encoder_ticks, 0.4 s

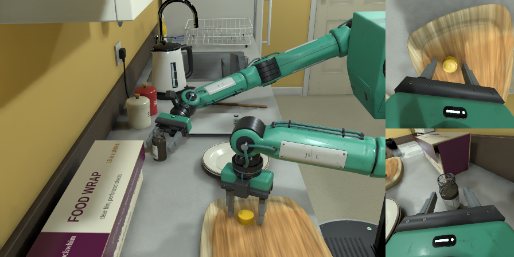R joints 70 -7 -71 36 -61 28 -62, 817 233 51, 39 86 -32, 91 -41 1, 68. L joints 64 72 -60 88 82 -94 81, 567 566 42, 0 0 -100, -92 38 0, 64. Torso joints 637. Camera 630 1330 642, 7 -90 -44, -100 -6 -3
2849,1964,1237,2461,1349,2365,1337,68,2777,2872,1360,3046,2982,978,2965,64,637

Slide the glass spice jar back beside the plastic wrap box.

2954,2059,1076,2611,1272,2378,1611,68,2812,2862,1382,3077,2979,953,2817,64,637
